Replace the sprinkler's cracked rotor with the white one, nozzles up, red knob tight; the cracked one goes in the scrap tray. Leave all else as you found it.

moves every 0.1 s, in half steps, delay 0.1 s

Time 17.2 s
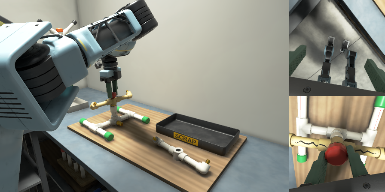C517 R460573476500600500526500596037e496494411 L371553439499600501598501483110e296511452

R500510500500424500500
R499510498500450500500
R501510498500480500500
hold
hold
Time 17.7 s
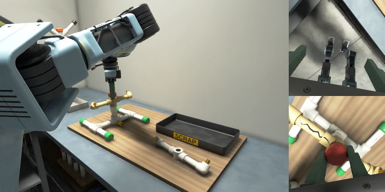C517 R460573476500600500490500599037e497496411 L371553439499600501598501483110e296511452

R499508498500454500500
R499508498500408500500e504512501
R501506498500390500500e506510498
R501506496500388500500
R501506496502388499500
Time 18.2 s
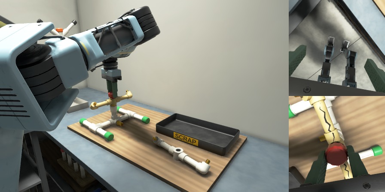C517 R460573476500600500425500566037e498498411 L371553440499600501598501483110e296511452

R501506498502390499500
R501506498500390500500e506512498
R503506497500388500500
R503506497500388500500
R504506499500390500500
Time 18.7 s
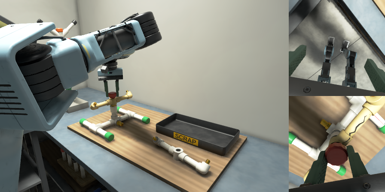C517 R459573476500600500405500469037e499501411 L371553439499600501598501483110e296511452

R504506499500388500500e502510501
R504506499500388500500
R504506499500390500500
R506506500500390500500e504510499
R506506500500388500500
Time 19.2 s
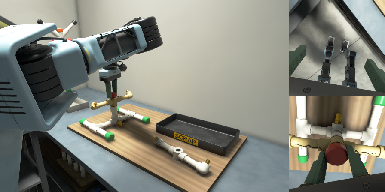C517 R459573475500600500478500402037e500504411 L371553439499600501598501483110e296511452

R504506501502390499500
R502506501502390499500
R502506501500390500500e502506499
R503506503500388500500
R503506503502388499500
